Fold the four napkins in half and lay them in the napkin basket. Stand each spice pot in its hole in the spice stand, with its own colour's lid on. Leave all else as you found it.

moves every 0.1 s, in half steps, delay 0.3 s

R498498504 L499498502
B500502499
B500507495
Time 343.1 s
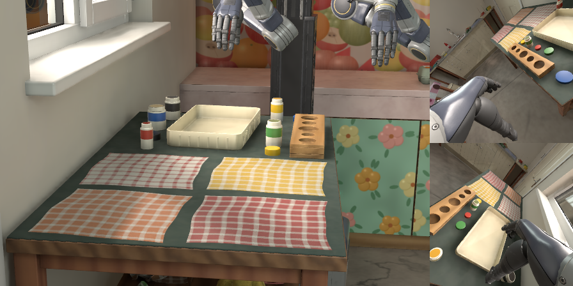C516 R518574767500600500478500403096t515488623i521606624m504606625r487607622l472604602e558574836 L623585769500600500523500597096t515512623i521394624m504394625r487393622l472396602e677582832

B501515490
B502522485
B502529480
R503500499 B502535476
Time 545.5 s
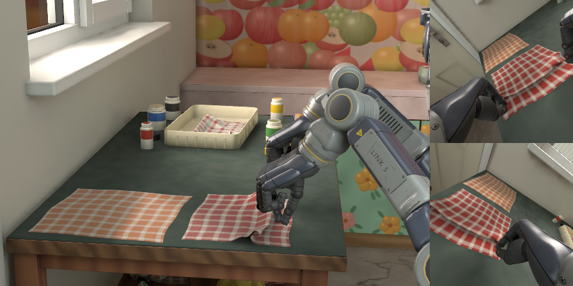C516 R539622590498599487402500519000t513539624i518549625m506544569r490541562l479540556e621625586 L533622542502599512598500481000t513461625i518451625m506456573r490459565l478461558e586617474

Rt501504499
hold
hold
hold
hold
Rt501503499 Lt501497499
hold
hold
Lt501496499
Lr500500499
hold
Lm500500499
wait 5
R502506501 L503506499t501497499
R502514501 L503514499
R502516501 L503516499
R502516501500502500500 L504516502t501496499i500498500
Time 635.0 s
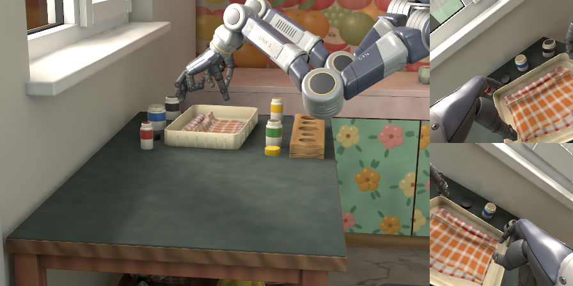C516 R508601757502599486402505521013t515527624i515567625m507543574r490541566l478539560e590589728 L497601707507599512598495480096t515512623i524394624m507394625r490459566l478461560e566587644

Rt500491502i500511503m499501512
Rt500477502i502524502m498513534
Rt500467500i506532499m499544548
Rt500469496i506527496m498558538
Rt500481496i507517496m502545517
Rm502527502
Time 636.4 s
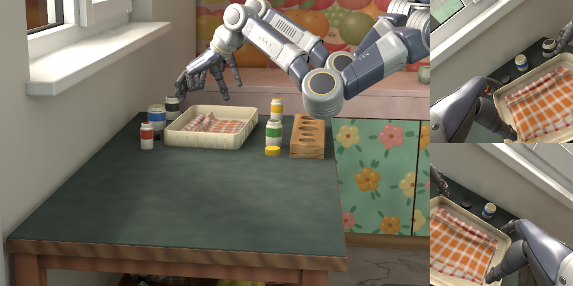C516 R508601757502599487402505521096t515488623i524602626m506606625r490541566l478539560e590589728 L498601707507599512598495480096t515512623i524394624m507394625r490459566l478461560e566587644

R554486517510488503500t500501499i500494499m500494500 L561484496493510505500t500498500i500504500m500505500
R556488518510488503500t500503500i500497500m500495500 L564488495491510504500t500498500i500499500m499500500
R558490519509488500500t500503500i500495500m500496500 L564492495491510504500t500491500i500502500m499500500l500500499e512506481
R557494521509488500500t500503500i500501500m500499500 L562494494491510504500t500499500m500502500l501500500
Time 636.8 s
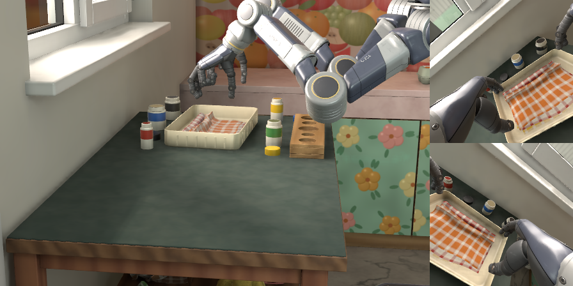C516 R516599760501600492401502515071t515505625i523592626m506591625r490541566l478539560e592591727 L506599706504600507597498475072t515497625i524409626m507409625r490459566l478461560e567588641

R556498518506488501500t500508500i500497500m500497500r500500499l501500499e513516500 L561498496494510503500t500496500i500504500m500504500
R556502518503486499500t500501500i501500500m500499500r499500500l501500500e509514500 L561502496496512503500t500503500i500501500m501502500
R557506521501486498500t500508500i500495500m500495499r500500499l501500499 L562504494498512499500
R557510521500486500500t500497500i500499500m500499500r500500501l500500501 L562508494501512498500
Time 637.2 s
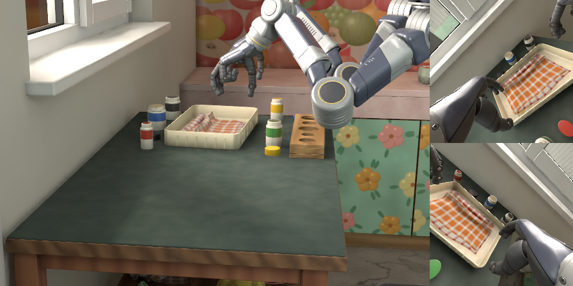C516 R528597764500600499400500506064t515508624i523588626m506587625r490541566l478539560e596596728 L520597704500600501595500467066t515492625i524411626m506410625r490459566l479461559e570591637

R555512520500486500500i500499500 L559512495500512500500
R548512516500488500500 L552512496500512500500
R538510513498490499500m500501500 L540510496499508497500
R527508509499492497500 L529508497498506499500e512506490
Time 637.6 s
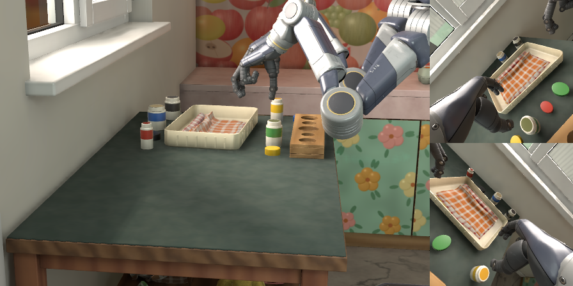C516 R541599768499600500400499495057t515512625i524585626m506584625r490540566l479539559e599600729 L533599702500600500591501459067t515494625i524412626m507412625r490459566l479461560e575596634

R515506506 L516506499500504500500
hold
R504500502
L502498501
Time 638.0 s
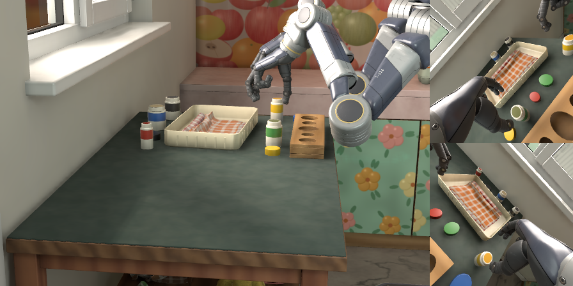C516 R548601771500600500401500488062t515508625i524585626m506585625r490540566l479539560e600603731 L541601701499600500589500454067t515494625i524412626m507412625r490459566l479461560e580600632

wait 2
R506506501t500503500i500497500m500497500 L505508498t500498500i500502500m500503500
R510516503t500505500i500496500m500495500 L506518497t500497500i500504500m500505500
R511526506i500496500 L508526497
R512534506i500499500m500498500r500500499l500500499e528520499 L508532497t500497500i500504500
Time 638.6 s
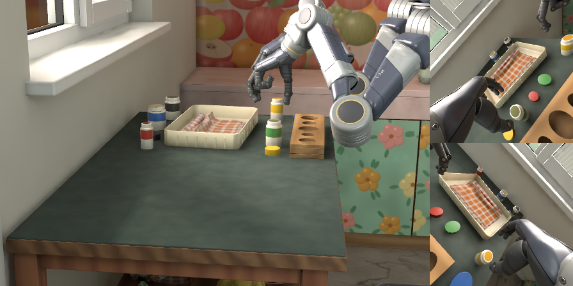C516 R548601771500600500401500488062t515508625i524585626m506585625r490540566l479539560e600603731 L541601702500600500588500453067t515494625i524412626m507412625r490459566l479461560e580600631

R510536503499500502500t501510499i499495499m500495499r500500498l500500498e530522498 L506536497500498500500i500501500m500502500
R506536501t500502500i500498500m500498500r500500499l500500499e531522501 L505536498t500490499i500504499m499505499r500500498l500500498
R504538502t500499500i500499500m500501500r500500501e530522502 L502536501t500499500i500501500m500501500r500500501l499500500
R502536501e532520503 L502536501t500492499i500505499m500504499r500500499l500500499
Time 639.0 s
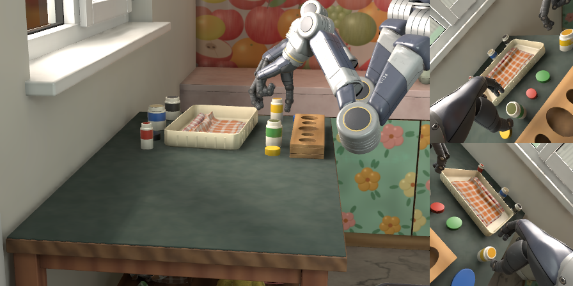C516 R550607772500600500401500488053t515513625i524581626m506581625r490541566l479539560e605607732 L542607701500600500588500453060t515491625i524416626m507416625r490459566l479461560e585604630

R502532501i500501500m500502500e527518505 L502532501t500504500i500499500m500498500r500500501l500500501
R502526501e523514503 L504526502m500498500
R502520501 L502520501
R502514501 L502512501
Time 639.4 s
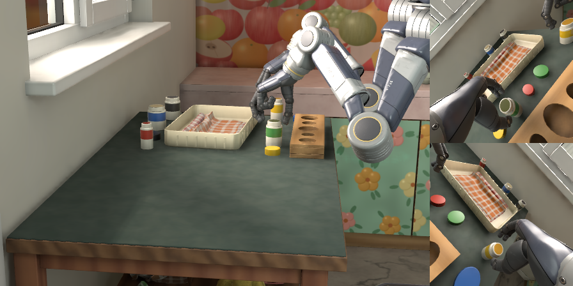C516 R551615772500600500401500488050t515515624i524580625m506580625r490540566l478539559e612612732 L543615700500600500589500454052t515486624i524419625m506419625r490460565l478461559e592609630

hold
hold
L502500501
hold
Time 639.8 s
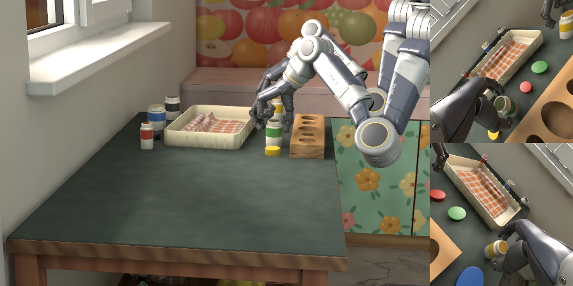C516 R551620772500600500401500488052t515514624i524580625m506581625r490540566l478539559e616615733 L543620701500600500589500454056t515489624i524418625m506418625r490459566l479461559e596612630

Rt500505500i500496500m500496500 Lt500495500i500504500m500504500
Ri500495500m500495500 Lt500494500i500505500m500505500
Rt500505500i500495500 Li500505500
Rt500504500i500495500m500495500 Lt500496500i500505500m500504500
Rt500504500i500495500m500495500 Lt500496500i500505500m500504500
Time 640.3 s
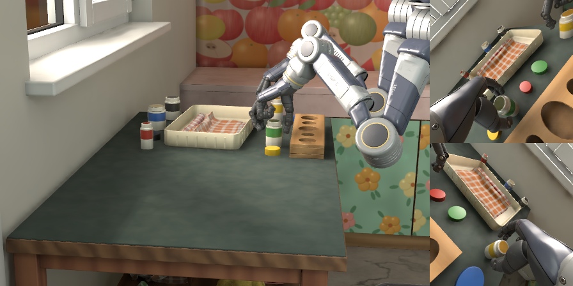C516 R551620772500600500401500488048t515515624i524578625m506579625r490540566l478539559e616615733 L543620701500600500589500454053t515487624i524419625m506419625r490459566l479461559e596612630

Rt500504500i500495500m500495500 Lt500496500m500504500
Rt500504500i500495500m500495500 Lt500496500i500504500m500504500
Rt500505500i500495500m500495500 Lt500496500i500504500m500504500
Rt500500499i500499500m500495500 Lt500501500i500499500m500504500
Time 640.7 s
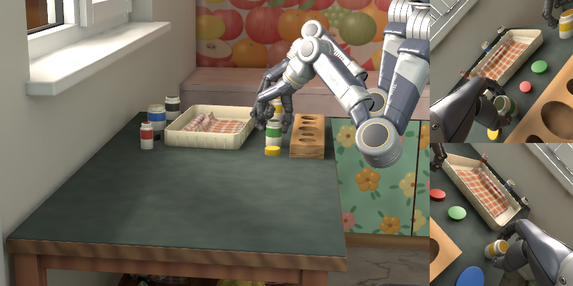C516 R551620772500600500401500488037t515520625i524572625m506572625r490540566l478539559e616615733 L543620701500600500589500454042t515482624i524426625m506425625r490459566l479461559e596612630

Rt500502500i500498500m500499500 Lm500504500
Rt500507499i500497499m500499499r500500499 Lt500497500i500501500m500500501
Rt501513498i499495499m500498499r500500497l501500497 Lt501491499i500504500m500501500r500500499l500500499
Rt501514497i499494498m500496498 Lr500500497l501500497
Ri499493498m500494498r500500497 Lt500493499m500502499
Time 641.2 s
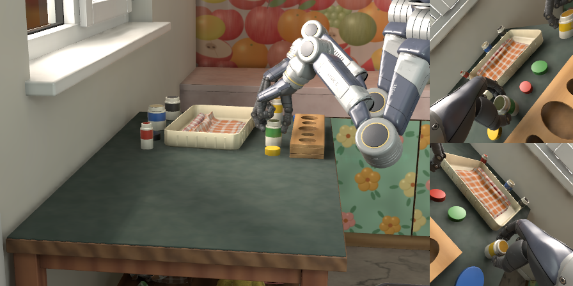C516 R551620772500600500401500488033t515521624i524569626m506568626r490540566l478539559e616615733 L543620701500600500589500454039t515482625i524427625m506429625r490459566l479461559e596612630

Rr500500497l501500498 Lm500503499r500500497
Rl500500498 Lt500492498i499504499r500500497l500500498
Rr500500497l500500498 Lm500503499l500500498
Lt501491498i499506499m500505498r500500497l500499498
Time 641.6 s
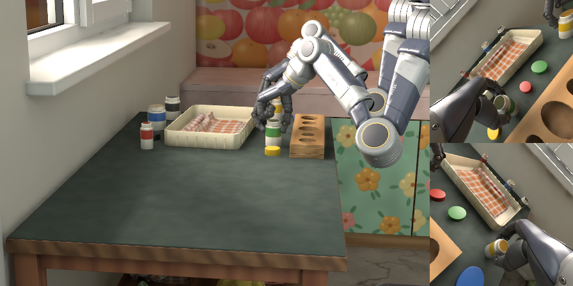C516 R551620772500600500401500488030t515523624i524569625m506569625r490540563l479539556e616615733 L543620701500600500589500454037t515480625i524427626m506428626r490460563l479461557e596612630

Rr500500497l500501498 Lt501491499r500500497l501499498
Ll501499498
Lt501490499m500504499r500499497l500499498
Rr499501498l500501498
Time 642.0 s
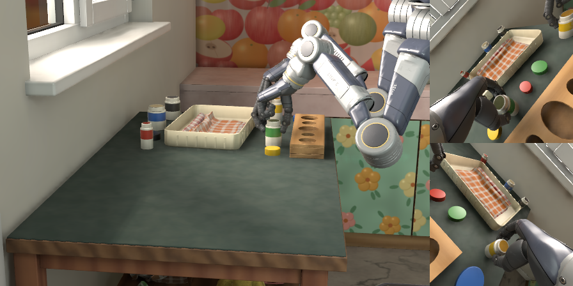C516 R551620772500600500401500488030t515523624i524569625m506568625r490540560l479539554e616615733 L543620701500600500589500454036t515479624i524428625m506429625r490460560l479461555e596612630

Lt501489498l500499499
R501496498t501514497i499492498m500493498 L503496499t501487498i499507499m500506499r499499499l500499499
R503486499t502520495i499489498m500491497r500502499l500501500 L503486499t502482496i499509498m500508498
R502472501t502521495m500490497 L502472501t502481496i499510498m499509497r500498499
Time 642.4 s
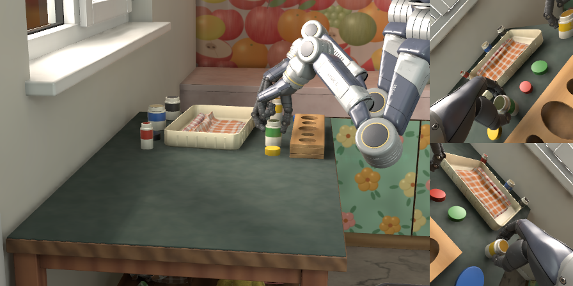C516 R551620772500600500401500488030t515523624i524569625m506568625r490540558l479541552e616615733 L543620701500600500589500454036t515479625i524428625m506429625r490459557l479459552e596612630

R502460501500498500500i498489497 L502460501t502480495i499511498m499510497
R503454499t502521494 L502452501t502479495
R506454488 L507454495t502478495i499511498m500510497e467472494
R514460473 L513460489
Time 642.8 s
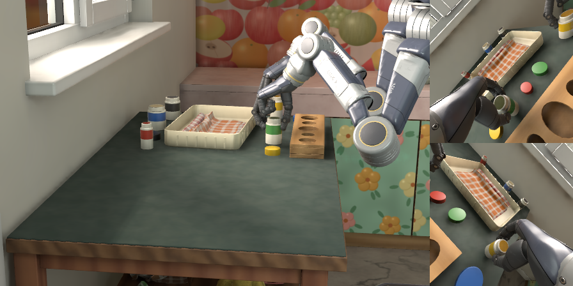C516 R551617772500600500401500488030t515523624i524568626m507568625r490542556l478542551e614613732 L543617700500600500589500454035t515479624i524428625m506429625r490458556l478458551e594611630

R518470462 L518470482
R520482457e521498477 L521482482
R521492455e530504477 L521490482
R521496455e536508483 L524496481
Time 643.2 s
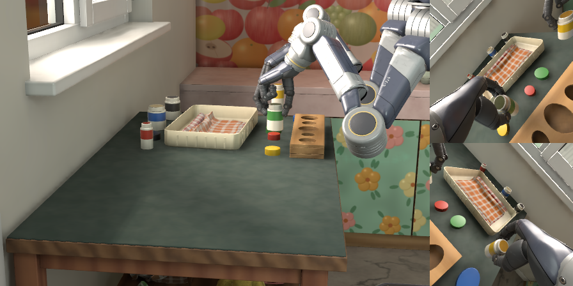C516 R552608769500600500401500487029t515524624i524568625m507568625r490543556l478542551e608609731 L544608699500600500589500454034t515479625i524429626m506429625r490457556l478458551e587605629

R521498455e539510486 L524496481
R524498454e540512489 L524498481
R524498454e539512491 L524498481
R525498452e540512492 L524498481
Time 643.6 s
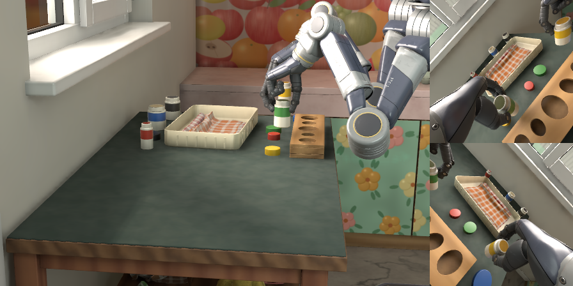C516 R556606759500600500401500488029t515524624i524568625m507568625r490543556l478542551e615610726 L548606695500600500589500454034t515479625i524429626m506429625r490457556l478458551e590606627

R525498452e541510494 L524498481
R524498454e539512495 L525498479
R524498454e537510499 L524498481
R523500456e534508500 L523498483
